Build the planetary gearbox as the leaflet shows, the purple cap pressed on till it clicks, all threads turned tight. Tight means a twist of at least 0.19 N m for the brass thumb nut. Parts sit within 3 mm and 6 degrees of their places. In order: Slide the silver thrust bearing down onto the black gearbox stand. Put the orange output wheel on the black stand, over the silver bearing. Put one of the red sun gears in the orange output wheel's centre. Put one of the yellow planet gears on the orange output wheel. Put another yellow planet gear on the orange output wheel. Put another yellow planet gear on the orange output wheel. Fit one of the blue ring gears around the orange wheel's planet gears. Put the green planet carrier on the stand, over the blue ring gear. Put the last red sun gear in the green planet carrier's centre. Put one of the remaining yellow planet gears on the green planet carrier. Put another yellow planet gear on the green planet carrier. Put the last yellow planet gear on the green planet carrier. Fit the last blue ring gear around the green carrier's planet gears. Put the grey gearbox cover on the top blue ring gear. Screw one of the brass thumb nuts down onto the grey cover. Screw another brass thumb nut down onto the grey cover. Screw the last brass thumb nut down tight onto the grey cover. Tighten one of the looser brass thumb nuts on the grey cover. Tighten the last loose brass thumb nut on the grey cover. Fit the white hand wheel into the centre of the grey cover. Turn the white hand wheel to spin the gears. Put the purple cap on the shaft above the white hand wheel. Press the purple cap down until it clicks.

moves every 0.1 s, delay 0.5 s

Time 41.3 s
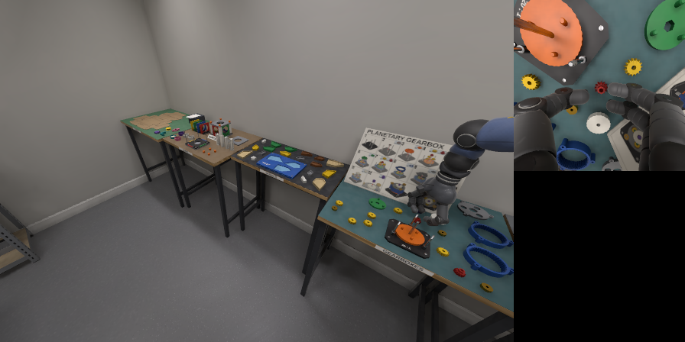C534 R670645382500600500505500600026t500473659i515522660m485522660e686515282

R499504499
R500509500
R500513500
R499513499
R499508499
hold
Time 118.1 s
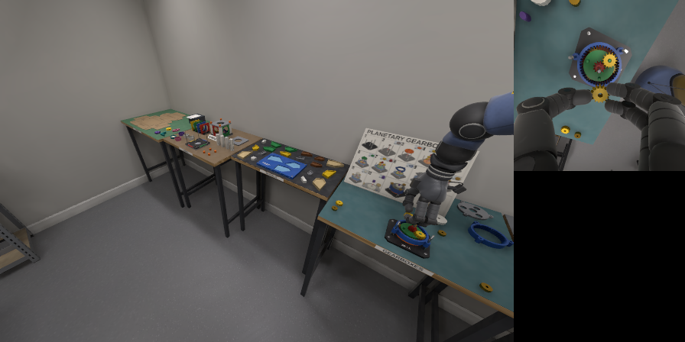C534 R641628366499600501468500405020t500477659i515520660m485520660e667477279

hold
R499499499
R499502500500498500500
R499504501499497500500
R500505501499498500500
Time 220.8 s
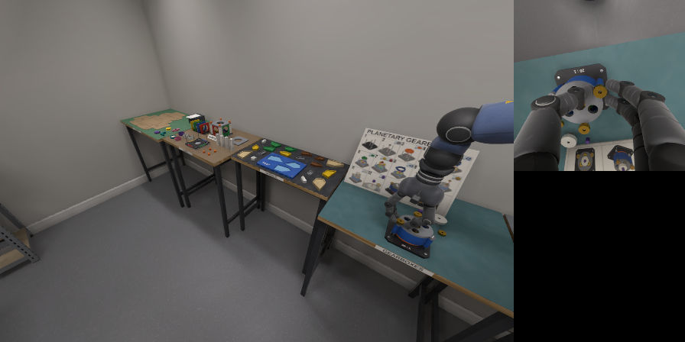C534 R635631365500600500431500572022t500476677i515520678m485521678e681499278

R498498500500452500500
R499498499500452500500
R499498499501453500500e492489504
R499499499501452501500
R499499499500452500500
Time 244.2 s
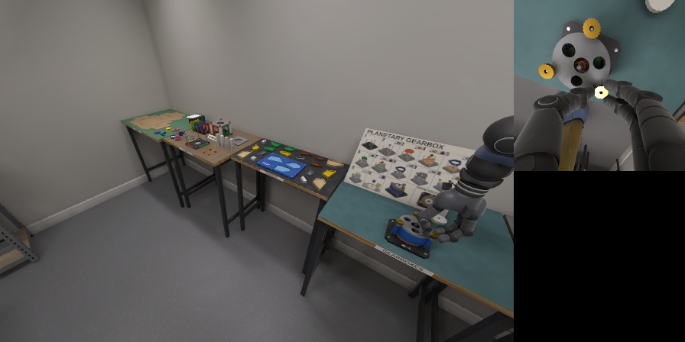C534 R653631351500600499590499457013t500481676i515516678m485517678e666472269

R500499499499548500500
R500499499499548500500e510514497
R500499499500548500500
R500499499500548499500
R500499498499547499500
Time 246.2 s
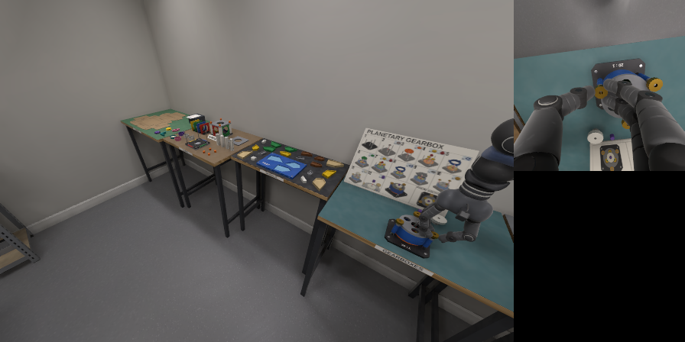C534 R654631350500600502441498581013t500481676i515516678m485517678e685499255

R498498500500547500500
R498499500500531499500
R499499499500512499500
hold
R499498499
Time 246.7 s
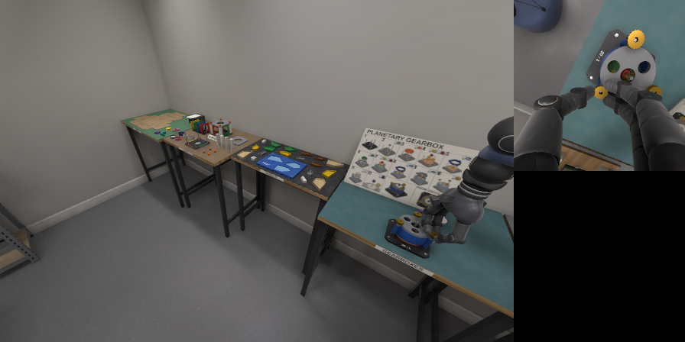C534 R653631350501600501528499596013t500481676i515516678m485517678e687504255

Rt500506498i500497499m500496499
R499499499500497500500t500502499i500499499m500498499
R499499500500494500500t500499500i500501500m500501500
R500498500500480500500t500498500i500502500m500502500
R500498499500464501500t500497500i500503500m500503500e497491498
R500498499500456501500i500503500m500503500
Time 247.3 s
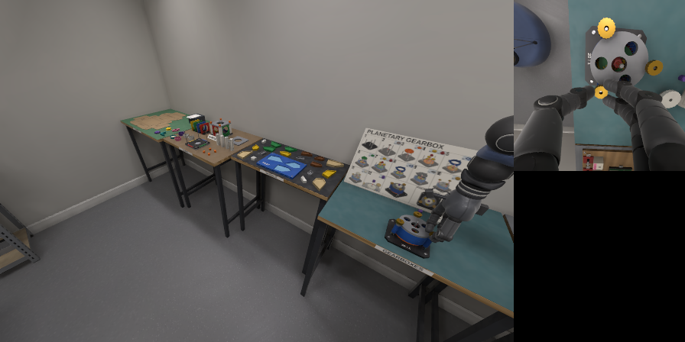C534 R653631350501600500561499579013t500481676i515516678m485517678e688507255

R500498499501454500500
R500498499501454500500i500502500m500502500
R500498499500454500500
R500498499500454500500i500502500
R500498499500453501500e494489504
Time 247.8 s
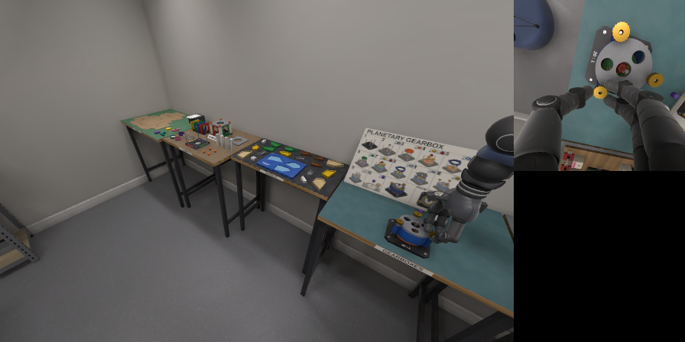C534 R653631350501600500534499594018t500478677i515518678m485519678e687505255

R500498500500453500500
R500498500500452500500
R499499500500452500500
R500499499500453500500
R500498500501453500500
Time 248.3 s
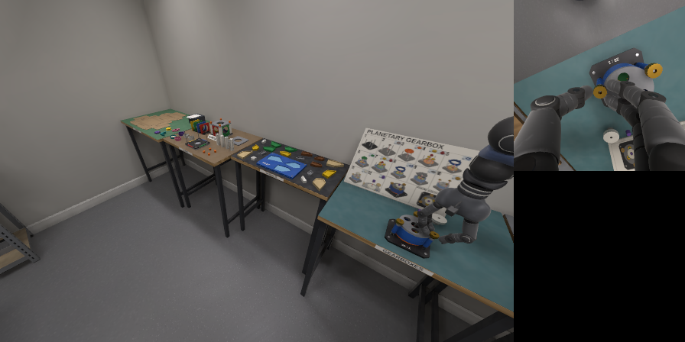C534 R654631350500600501449499586021t500477676i515521678m485521678e685500255

R499498500501452500500
R498498499500452500500e493489506
R498498500500452500500
R499498500500452500500t500499500
R499498499501452501500
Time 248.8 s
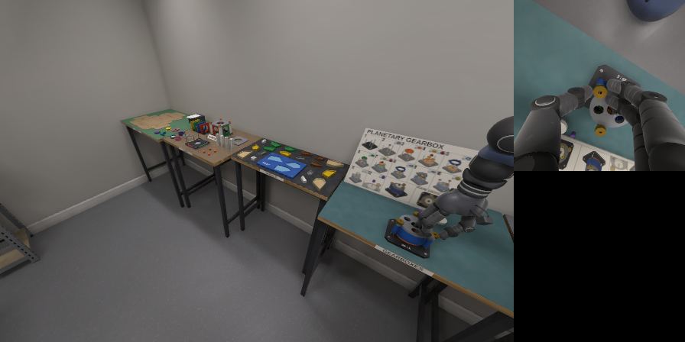C534 R654631351500600500401500513022t500477676i515522678m485522678e682494258

R499499499501452501500
R499498499501452500500e492489507
R498498499501453500500
R498498499500452500500
R499498499500452500500
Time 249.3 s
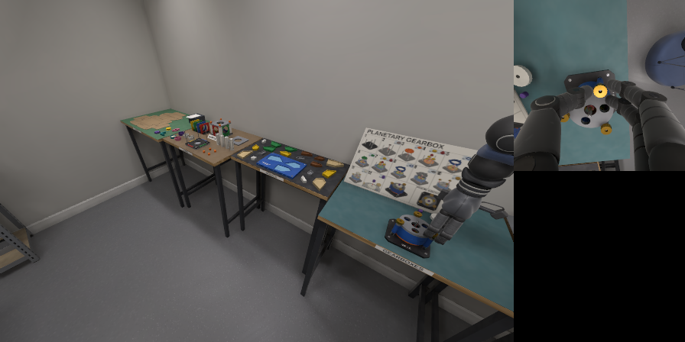C534 R654631351500600500430500429022t500477676i515522678m485522678e678487261

R499499499501452500500
R498498498501452501500e491489506
R498498498500453500500
R498498498500452500500
R499498498501452501500
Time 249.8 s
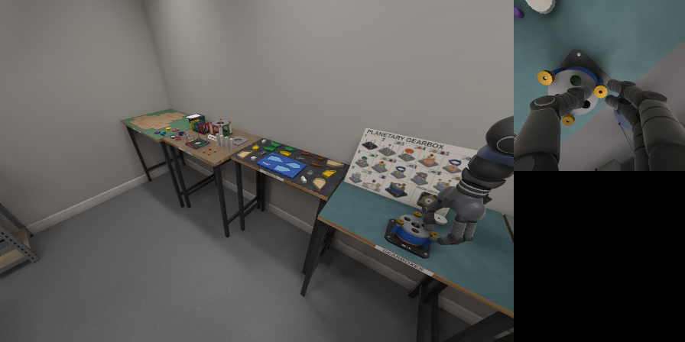C534 R653631351500600500514500401023t500476676i515522678m485522678e673481263

R499499498501452501500
R500499498501452500500
R500498498500452500500e488489510
R499498498500459500500
R499498499500478500500
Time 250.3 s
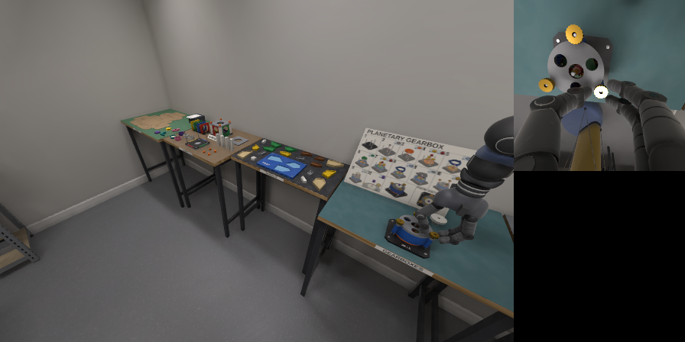C534 R653631351500600500587500450023t500476676i515522678m485522678e667474267

hold
hold
hold
R499498499501503500500t500505500i500496500m500496500
R499498499500506500500
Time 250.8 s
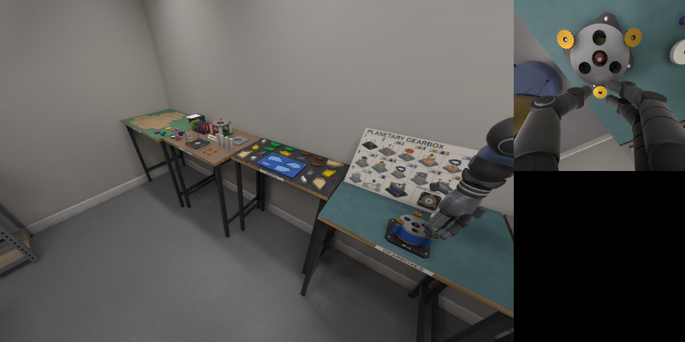C534 R653631350500600500594500535023t500476676i515522678m485522678e661467270

R499498499500507500500m500496500
R499499500500510500500t500499500i500496500m500495500
R499499500500524500500t500499500i500496500
R499498500500539500500i500496500m500501500
R499498499500546499500t500503499i500500499m500498499
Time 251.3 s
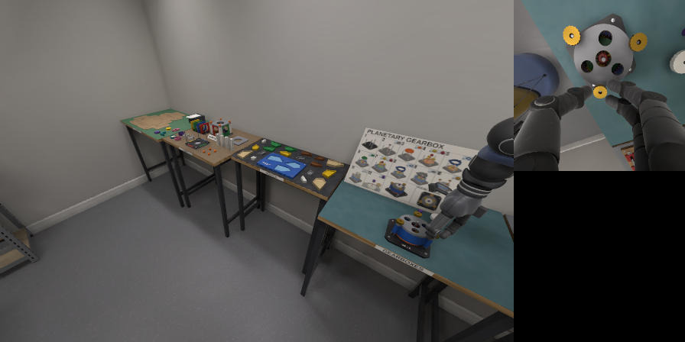C534 R653631350500600500592500538022t500477676i515521678m485521678e661467270

R499499499500548499500t500507498i500498499m500495498e512513497
R499499500500548500500t500510496i500496498m500492497
R499498500500548500500t500509497i500494498m500491497
R500498499500548500500i500494498
R500498499499548500500
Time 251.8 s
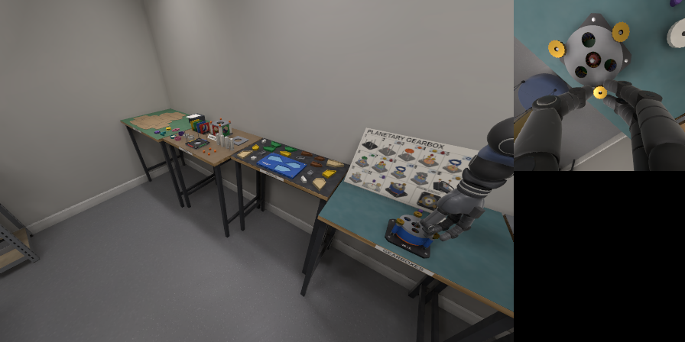C534 R653631351499600500600501500016t500478677i515516678m485518679e664470268

R499498499499548500500
R499498500500548499500e509513498
R499498499500548499500
R499498499500547500500
R500498499500548500500
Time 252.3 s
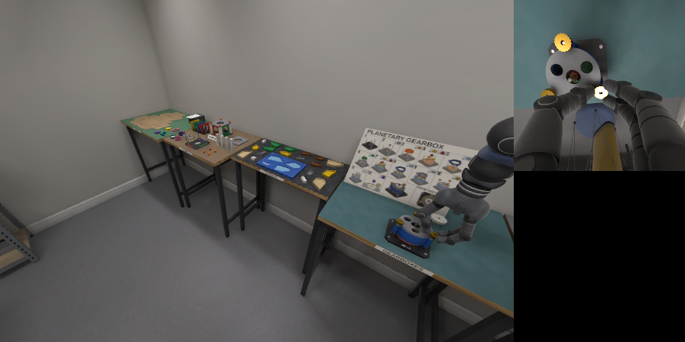C534 R653631351500600501561501421012t500481676i515515677m485517678e670477264

R500498499499548500500
R499498499499548500500
R499498499500547499500e507512498
R499498499500548499500
R499498499500548500500
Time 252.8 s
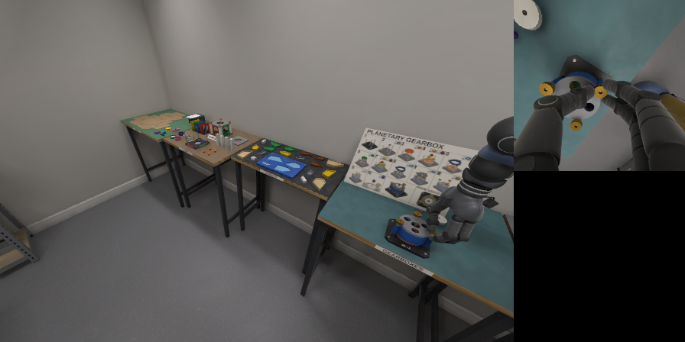C534 R654631351500600501475501403012t500481676i515515677m485516678e676484261

R499498499500548500500
R499498499500548500500
R499498499500548500500e506511499
R499498499500548500500
R499498500500547500500
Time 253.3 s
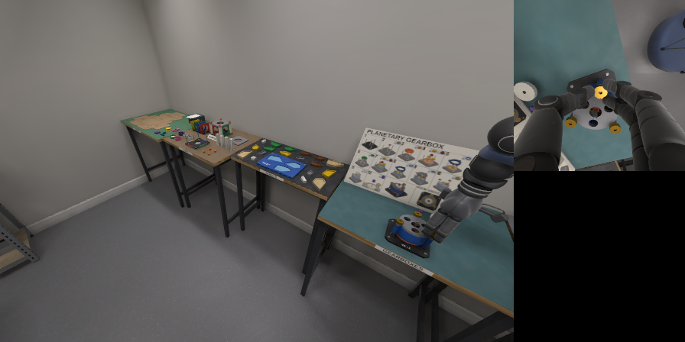C534 R654631351500600500408500461012t500481676i515515677m485516678e680490259

R499498500499548500500
R499498500500548500500
R499498499500548499500
R499498499500548500500
R499498500500548500500
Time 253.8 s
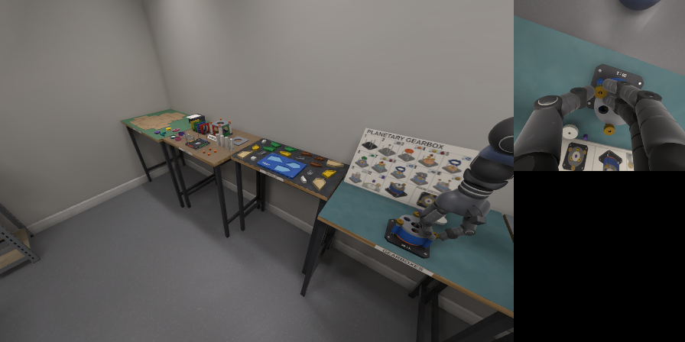C534 R654631350500600501413500549012t500481676i515515677m485516678e683497256

R499498500500548500500e503508500
R499498500500547500500
R499498500500546499500
R499498499500532499500
R499498499500513500500
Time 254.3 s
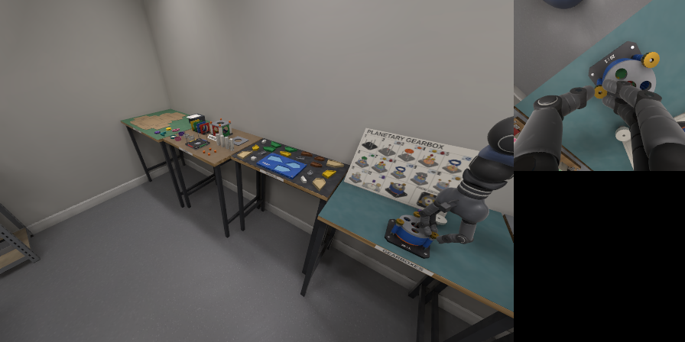C534 R653631350500600500485500599012t500481676i515514677m485516678e687503255

Rt500508497i500497499m500494498
Rt500506498i500498500m500495499
Rt500505498
R499498499500497500500t500502499i500499499m500498499
R499498499500493500500t500499500i500500499m500500499
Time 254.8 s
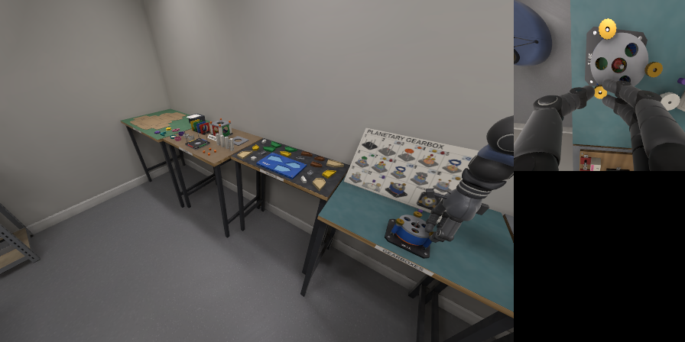C534 R653631350500600500562500579012t500481676i515514677m485516678e688507255

R500498499500480500500t500498500i500501499m500502499
R500498499500464500500t500497500i500503500m500503500
R500498499501456500500m500503500
R500499499501454500500i500502500
R500498498500454500500i500503500m500503500
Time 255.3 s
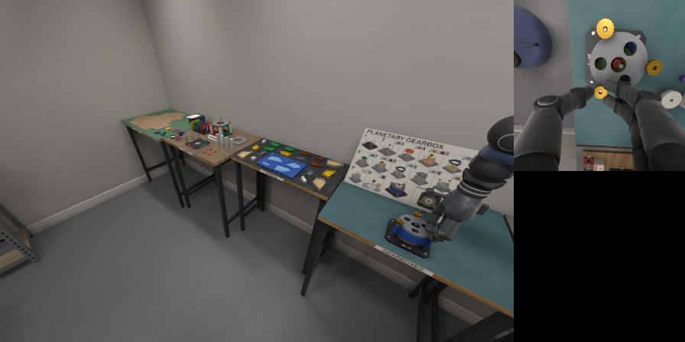C534 R653631350500600500561500579013t500480676i515515677m485517678e688507255

R500498499500453500500
R500498500500452500500i500503501e495489503
R499498499500452500500
R499498499501452500500
R500498500501452500500
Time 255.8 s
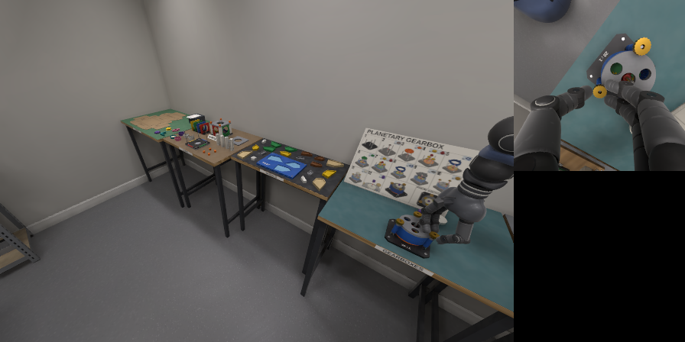C534 R653631350500600500493500600020t500477677i515518677m485520678e687504255

R500498500500452500500
R500499500500452500500e495490506
R500499500500451500500
R499498500501452501500
R498498499501453501500
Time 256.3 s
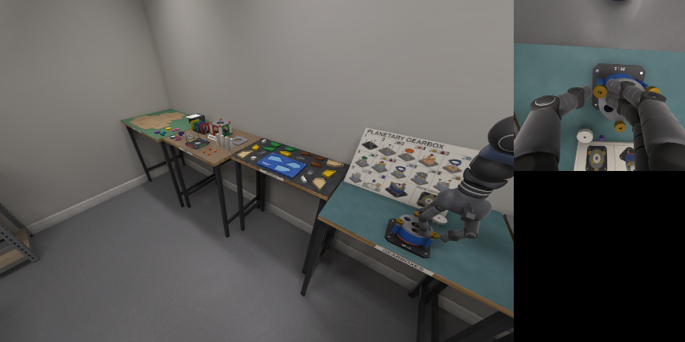C534 R654631350500600500417500555022t500477677i515521678m485522678e684498256

R499498499501453500500
R499498500500451500500e492488508
R498498500500451500500
R498498499501453500500
R499498499501452500500
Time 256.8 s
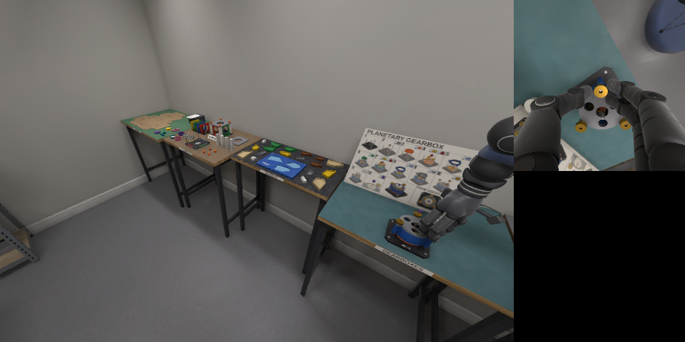C534 R654631351500600500405500468022t500477677i515521678m485522678e681492258

R499499499501452500500
R498499499500452500500e492490507
R498498499500452500500
R498498499500452500500
R499498498501452501500e492489506
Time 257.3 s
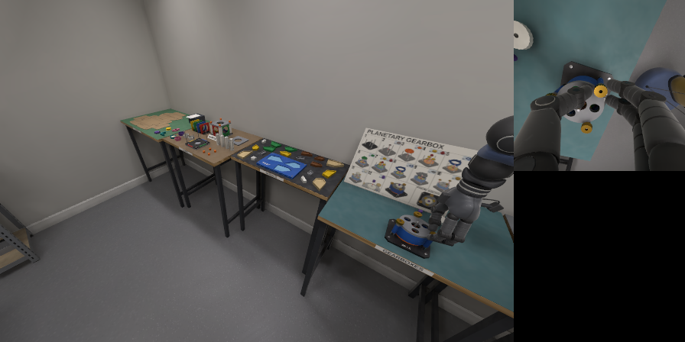C534 R654631351500600500469500405022t500477677i515521678m485522678e676485261

R499498497501452501500
R498498498501453500500
R499498499500452500500
R499499498500452500500
R499499498501452500500
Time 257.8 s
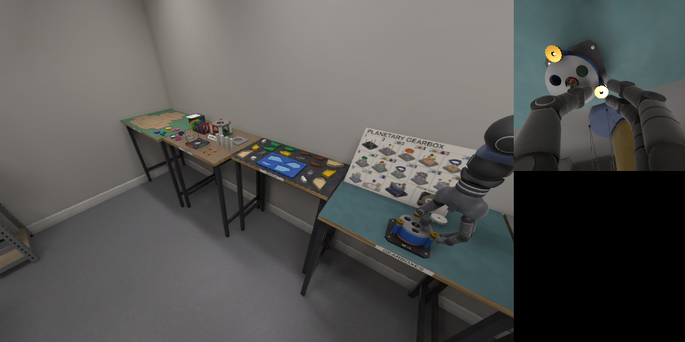C534 R653631351500600500557500418022t500477677i515521678m485522678e671478265

R499498498501452501500e489490508
R500498498500461501500
R500498499500480500500
hold
hold
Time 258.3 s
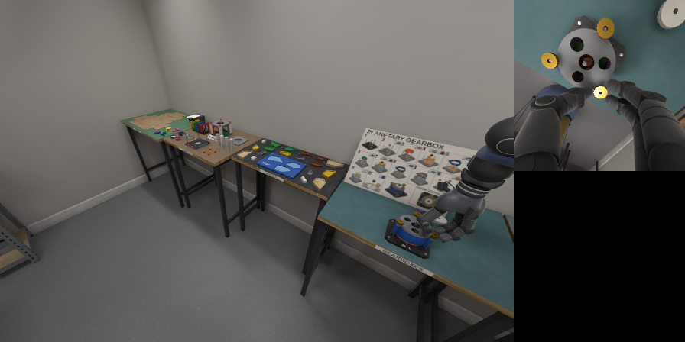C534 R653631351500600500600500495022t500477677i515521678m485522678e665472268

R499498498500500500500
hold
hold
R499498499500503500500t500505500i500495500m500496500
R499499499500506500500
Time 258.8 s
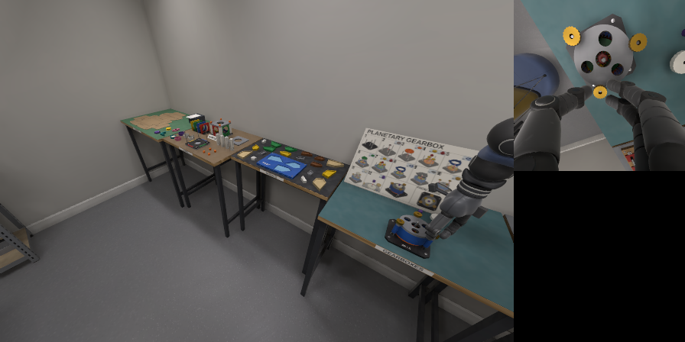C534 R653631351500600500592500539022t500477677i515521678m485522678e661467271

R499499499500507500500t500505500i500495500m500496500
R499498499500510500500t500499500i500498500m500495500
R499498500500524500500t500499500i500500499
R499499500500539499500t500502499i500498499m500500499
R499499500500546499500t500506498i500496498m500497498
R499498500500548500500t500510497i500493498m500495498
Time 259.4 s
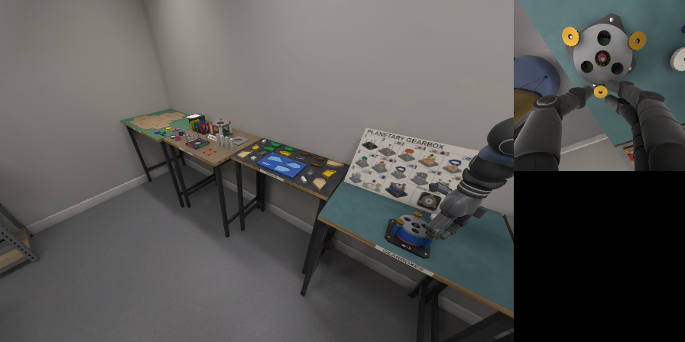C534 R653631350500600500594500535017t500480677i515519678m485520678e661468270

R500498500500548500500t500511497i500493498m500492498
R500498499500547499500t500509497i500493498
R500499499500548499500e510513497
R500499499500548500500t500509496
R499498499499548500500m500493497
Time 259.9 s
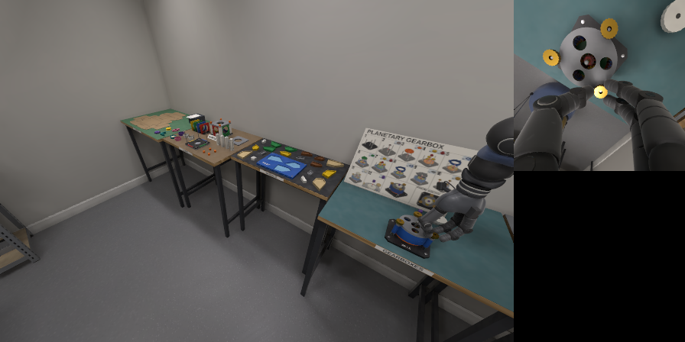C534 R653631351500600500598500482014t500480676i515517678m485518678e666472268

R499499499499548500500
R499499499500547500500
R499498499500548500500
R499498499499547499500e509513499
R499498499499547499500
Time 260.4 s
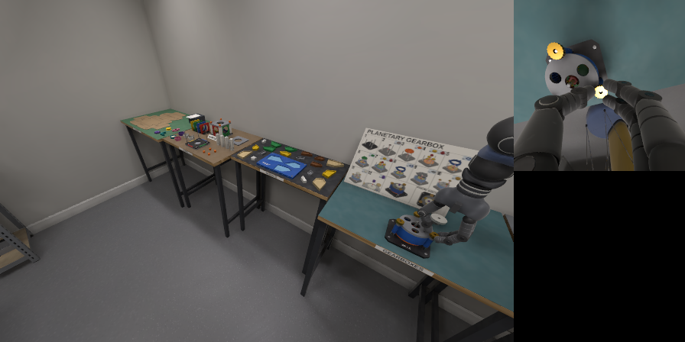C534 R653631351500600501545501411012t500482677i515515677m485517678e672478263

R499498499500548500500
R499498499500548500500
R499498498500548500500e507512498
R499498499500548500500
R499498499500547500500
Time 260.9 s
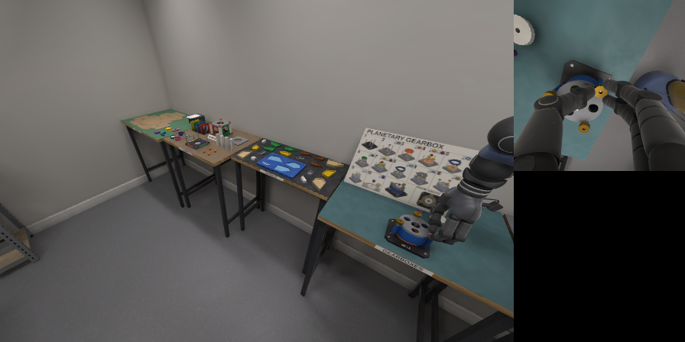C534 R654631351500600500457500410012t500481676i515515677m485517677e676486261

R498498499500548500500
R498498499499547500500
R498498499499548500500
R498498499500548500500
R498498499500547500500e505510498
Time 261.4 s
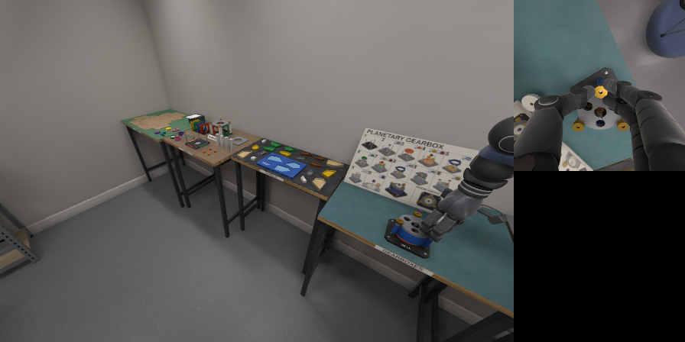C534 R654631351500600501402500479012t500481676i515515677m485516677e681492258

R498498499500548500500
R498498499500548499500
R498498500500548499500
R498498500500548500500
R498498500500547500500
